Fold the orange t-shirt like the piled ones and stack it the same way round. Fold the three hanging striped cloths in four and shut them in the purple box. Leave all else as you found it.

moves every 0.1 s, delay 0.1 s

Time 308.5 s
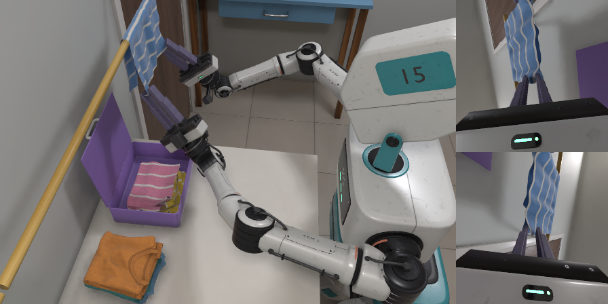C548 R456675518435426482576436490011e571701535 L451675466440428534426567510012e517701377

R502500500500500500495 L502499499500500500494
R503500500500500500495 L502500500500500500494
R502499500500500500495 L502500500
R501499500
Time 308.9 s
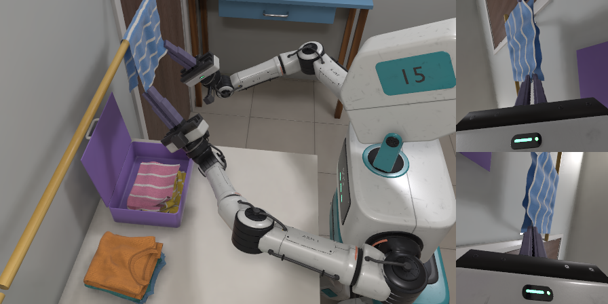C548 R457675518435426482576436490002e572701536 L452675466440428534426567510008e517701376

hold
hold
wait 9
R504498500500500497500 L503498499500500497500
R508496500499500495500 L507495498500500495500
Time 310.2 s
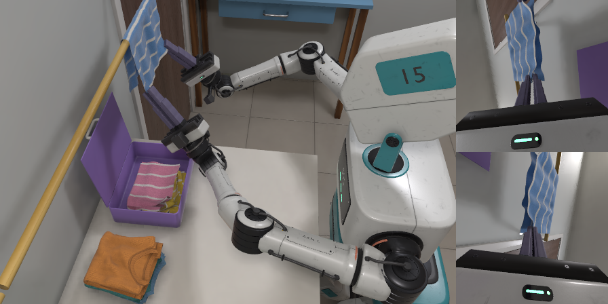C548 R457675518435427482575435490002e574701537 L452675466439428534427567510008e517700375

R511494500499500494500e511497506 L510493498499500495500e497486491
R510494500500500494500e520493507 L510494498499500495500
R511494500500500494500 L510494498499500495500
R511493500499500494500 L510492497500500495500
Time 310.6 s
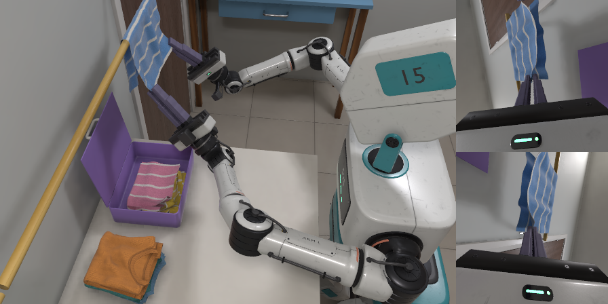C548 R462672518428432483569429491002e583698540 L456673465433434535432573509008e515694371

R510492500499500493500 L510491497500500494500
R511491500499500491500 L511491498499500493500
R512490500499500491500 L512490497499500492500
R512490499499499491500 L512490497499500492500
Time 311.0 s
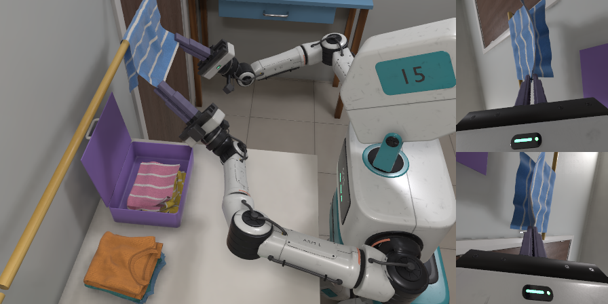C548 R467669518421441485560421492002e594697543 L461669464427442536440580508008e514689366

R512490499499499491500 L511490497499500492500
R513489499499500491500 L511489498499500492500
R512490499499500491500 L511489497499500492500
R511490499499500491500 L511490497499500492500
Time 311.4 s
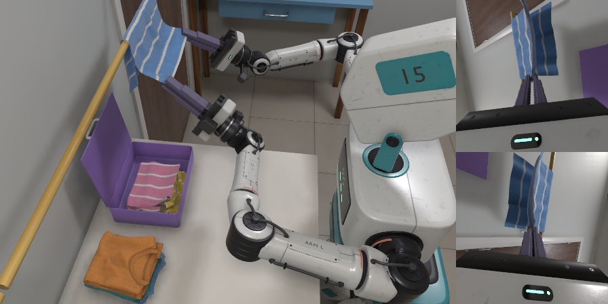C548 R472664517413452485549413494002e605698543 L466664462420452537451587506008e514684363

R511491500499500491500 L510491498499500492500
R511492500499500492500 L510491498499500492500
R509493499499500494500 L508493498500500493500
R507495499499500495500 L506495498500500495500e502491499
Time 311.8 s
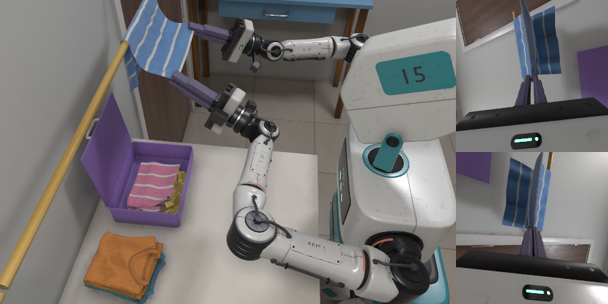C548 R477660517408464486537407495002e612699543 L471660461414464537464593505008e515681362

R506496500499500495500 L506495499499500496500
R506495500500500495500 L505495499499500495500
R505496500500500495500 L505496499500500495500
R504497500499500495500 L505496499500500496500
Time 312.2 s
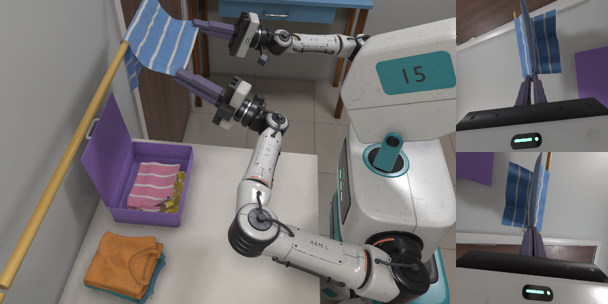C548 R480658517406470486531405496002e614699543 L473658461412470538470595504008e516677362

R504496500499500496500 L505496500499500496500
R503498499500500497500 L503497500
hold
L500500500
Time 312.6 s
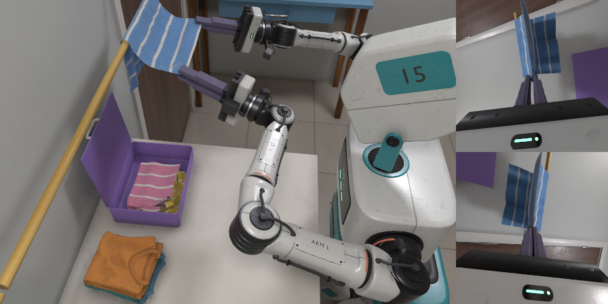C548 R482657516404475486526403497002e615698543 L475657461411475538474597503008e516676362

hold
hold
B498500500
B490500500
B475500500
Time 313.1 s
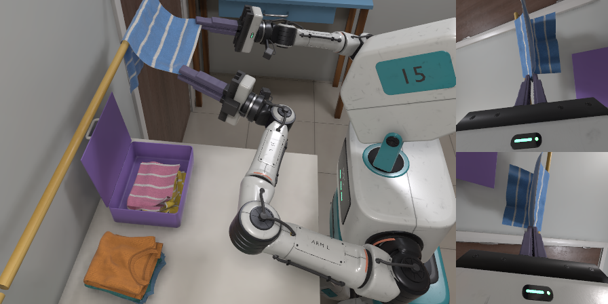C548 R482657516404475486526403497002e617698542 L475657461411475538474597503008e518676362

B460500500
B451500500
B449500500
B454500500
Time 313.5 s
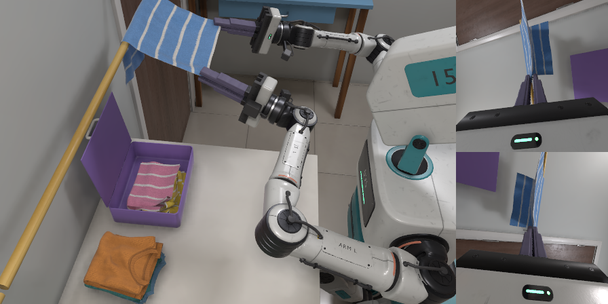C548 R500657514404475486526403497002e637698540 L493657458411475538474596503008e538676359

B464500500
B480500500
hold
R497502500
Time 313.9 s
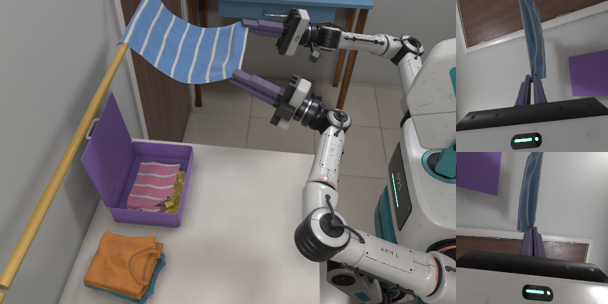C548 R514656512404475486526403497002e647698538 L507656456411474538474596503008e548676358

hold
hold
hold
hold
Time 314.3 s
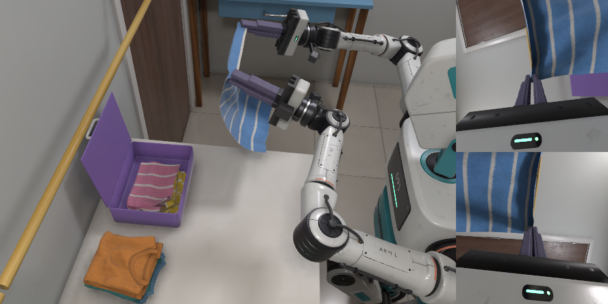C548 R513657512404475486526403497002e646698538 L506657456411475538474596503008e548676358

R500500500
hold
hold
hold
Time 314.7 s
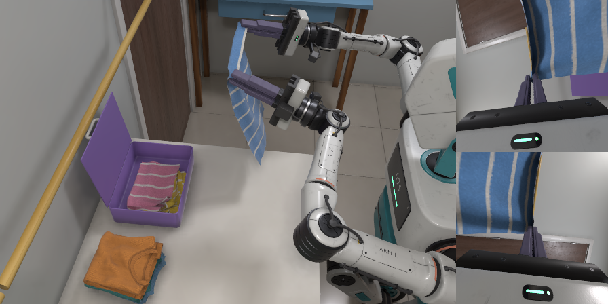C548 R513657512404475486526403497002e647698538 L506657456411475538474596503008e548676358

hold
hold
hold
hold
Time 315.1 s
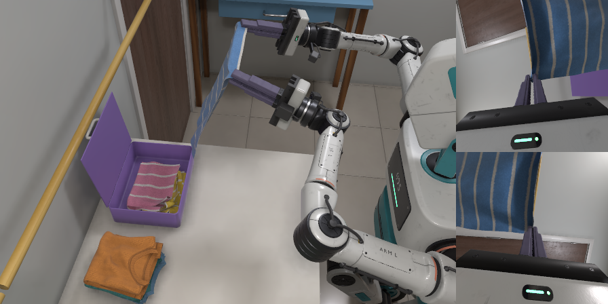C548 R513657512404475486526403497002e647698538 L506657456411475538474596503008e548676358

hold
hold
hold
hold
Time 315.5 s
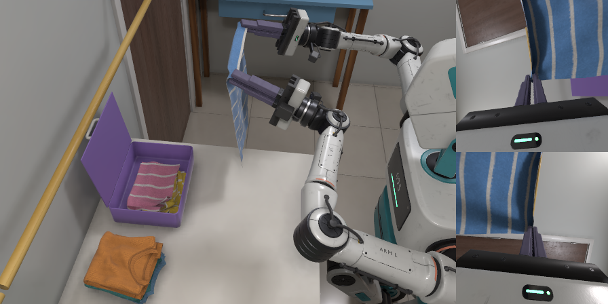C548 R513657512404475486526403497002e647698538 L506657456411475538474596503008e548676358

hold
hold
hold
hold
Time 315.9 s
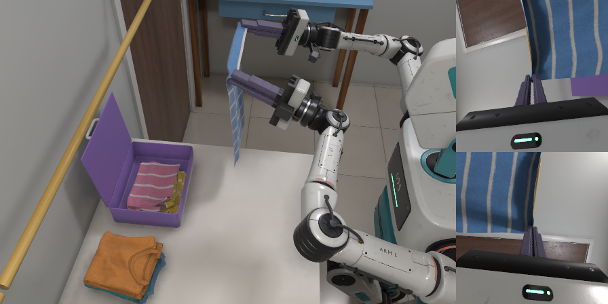C548 R513657512404475486526403497002e647698538 L506657456411475538474596503008e548676358

hold
hold
hold
hold
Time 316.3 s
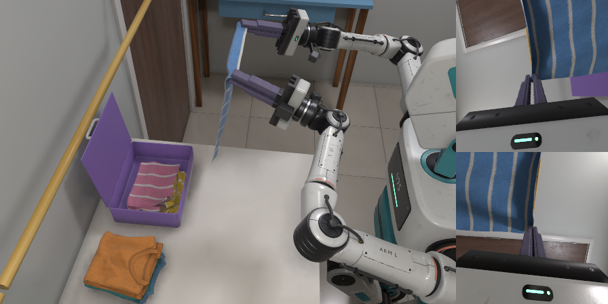C548 R513657512404475486526403497002e647698538 L506657456411475538474596503008e548676358

hold
hold
hold
hold
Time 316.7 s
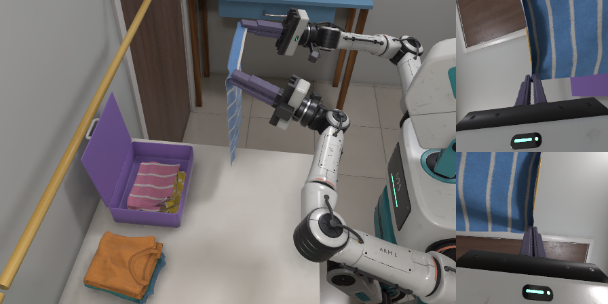C548 R513657512404475486526403497002e647698538 L506657456411475538474596503008e548676358

hold
hold
hold
hold
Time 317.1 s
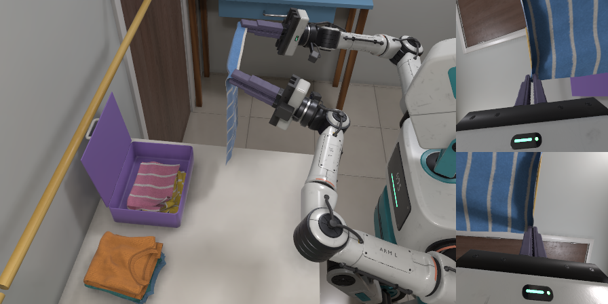C548 R513657512404475486526403497002e647698538 L506657456411475538474596503008e548676358

hold
hold
hold
hold
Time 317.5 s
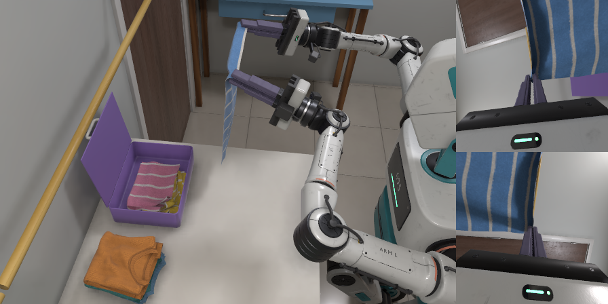C548 R513657512404475486526403497002e647698538 L506657456411475538474596503008e548676358

hold
hold
hold
hold
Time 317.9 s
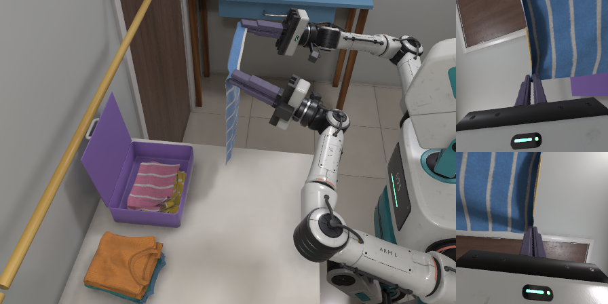C548 R513657512404475486526403497002e647698538 L506657456411475538474596503008e548676358

hold
hold
hold
hold
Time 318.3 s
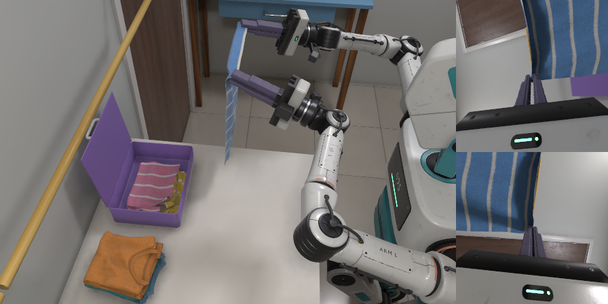C548 R513657512404475486526403497002e647698538 L506657456411475538474596503008e548676358

hold
hold
hold
hold
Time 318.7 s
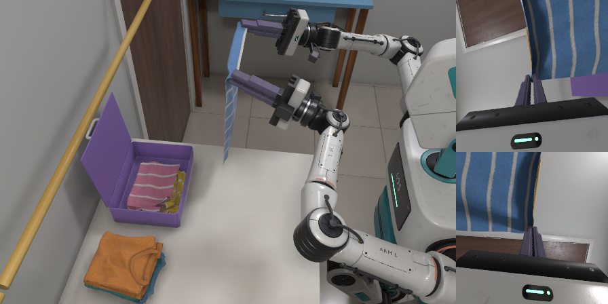C548 R513657512404475486526403497002e647698538 L506657456411475538474596503008e548676358

hold
hold
R500500498500500498500 L500500498500500498500
R501500496500500497500 L500500496500500497500
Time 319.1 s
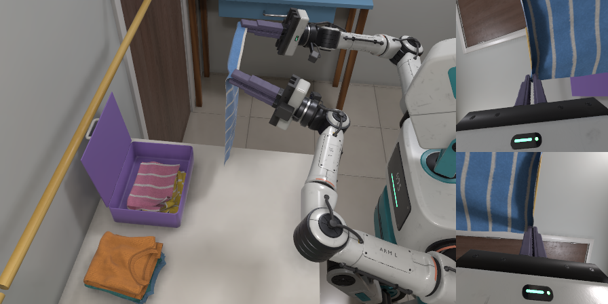C548 R513657512404475486525403497002e646698538 L506657456411475538474597503008e548676358

R501501493499500497500 L501500493500500497500
R501501492499500496500 L501501492500500496500
R502500490499500495500 L500501490499500495500
R502502487499500494500 L500500487499500494500
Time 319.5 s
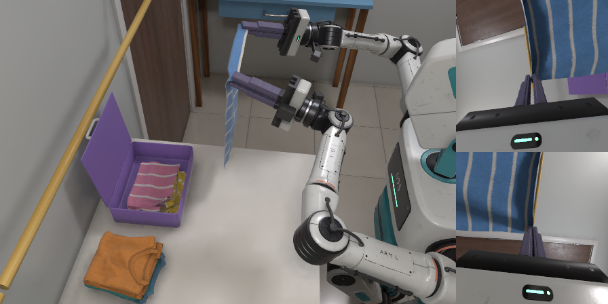C548 R513657509403481487520402498002e646697538 L506657453410481538480598503008e547675355

R502501483500500493500 L502500483499500493500
R502501481500500493500 L502501481499500493500
R502502478499500493500 L502501479499500494500
R502501477499500493500 L502501477499499494500
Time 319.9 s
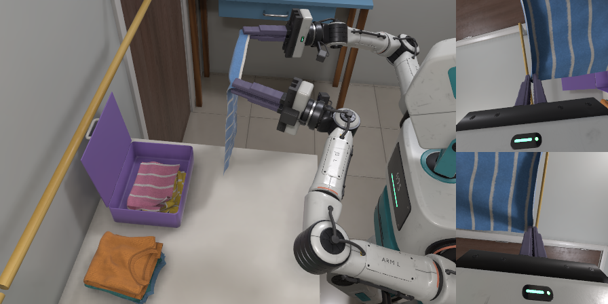C548 R514657500401492487508400499002e641697539 L507657444408492539491600501008e547675347

R502501476499500493500 L503501476499499493500
R503501477499500493500 L503502477500500493500e501496480
R504501477499500493500 L503502477499500493500
R504502477499500493500 L504501476499500492500
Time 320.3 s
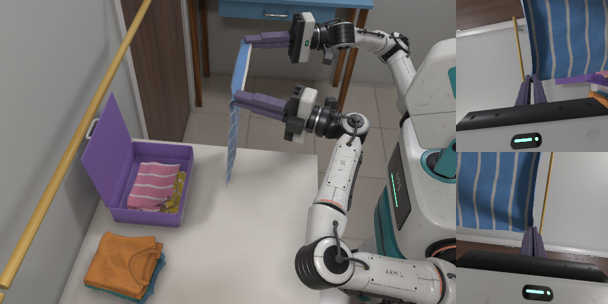C548 R516658491401501487499400500002e634694539 L508658435408500538500600500008e547673338

R504503475499500492500 L504502476499500492500
R504502474499500492500 L504503475499500492500
R505502474499500492500 L505503473499499492500
R506503473499500492500 L506503473499499492500
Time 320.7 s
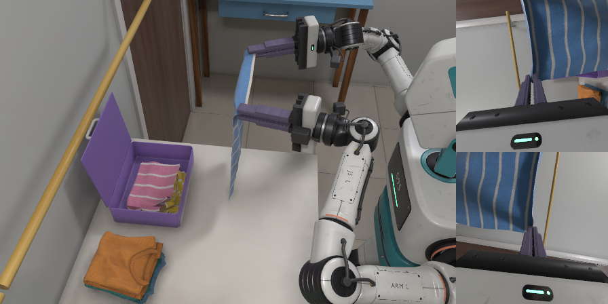C548 R517659480402512487487401502002e623690537 L510659424409512538513599498008e548673329

R506503473499500492500 L506503473499500492500
R506503473499500492500 L506503474499500492500
R507504474499500492500e479482490 L506503475499500492500
R507504476499500492500 L506503476499500493500
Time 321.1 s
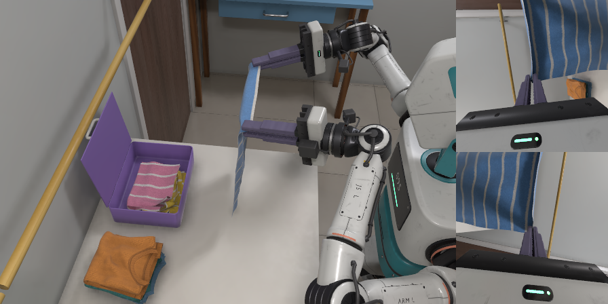C548 R520660468404524487475403503002e612683533 L513660412411524538525597497008e550674320

R507503478499500492500 L507504477499500493500
R507504479499500492500 L507504479499499492500
R508504480499500493500 L508504481499499493500
R508504482499500494500 L508504481499500494500
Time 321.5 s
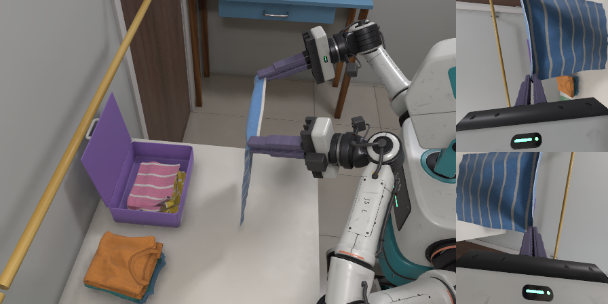C548 R524662458407535486464407505002e604676528 L516662402414535537536593495008e552674314

R508505482499499494500 L509505481499500494500
R509506482499500494500 L509506482499500494500
R510506483499500494500 L509506483499500494500e508499486
R510506483500500494500 L509506484499500494500e511495484
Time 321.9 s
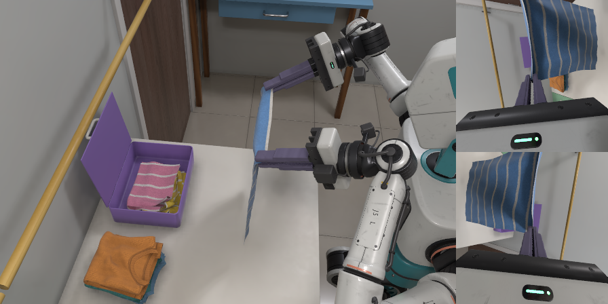C548 R528664450411543486456410506002e599672523 L520664394418543537544590494008e555675308

R509505485500500494500 L509505486499500494500e512493484
R508506487499500494500 L509505487500500494500e510495487
R507506489499500494500 L507505489500499494500e507497490
R506505491499500494500 L506506491499500494495e507496492
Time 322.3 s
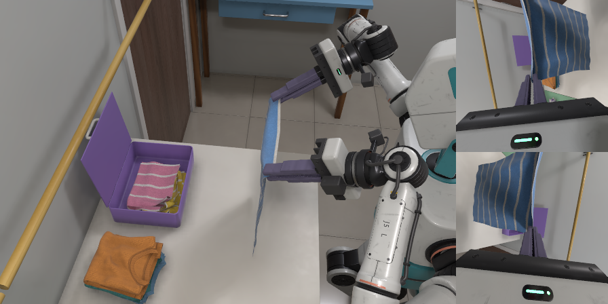C548 R532667443415551485448415507002e595667519 L524667387422550537552585493003e559673302

R505505493 L505505493499500496500e507497492
R504505495500499498500 L504504495e507498492
R503505496500499498500 L503505496500500499500
R502504497 L502504497
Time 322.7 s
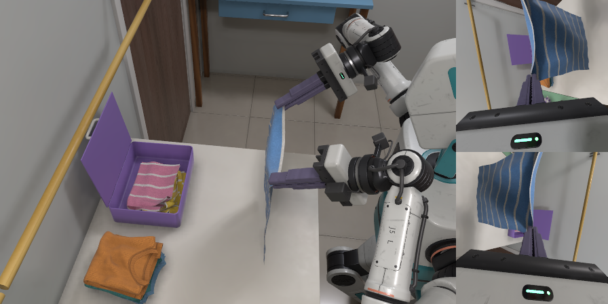C548 R534669440418555484444418507002e594666517 L526669384424554536556583493002e562672298

L501502498500500499500
L500501500
hold
hold
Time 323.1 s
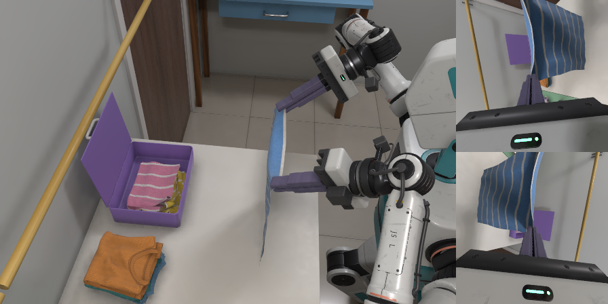C548 R534670440418555484443418507002e594666517 L527670384425555536557582493002e562673298

hold
hold
hold
hold
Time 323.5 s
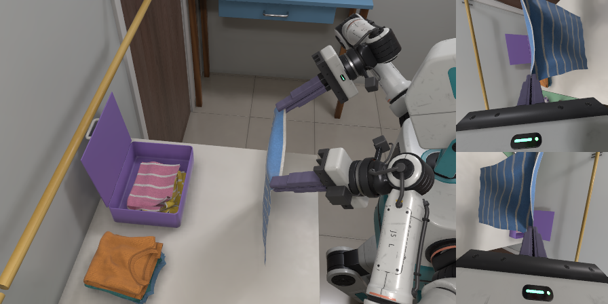C548 R534670440418555484443418507002e594666517 L527670384425555536557582493002e562673298

hold
hold
hold
hold
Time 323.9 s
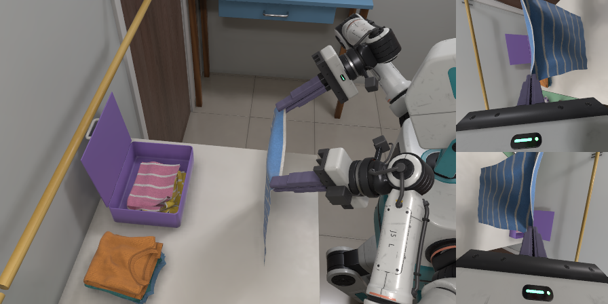C548 R534670440418555484443418507002e594666517 L527670384425555536557582493002e562673298

hold
hold
hold
hold
hold
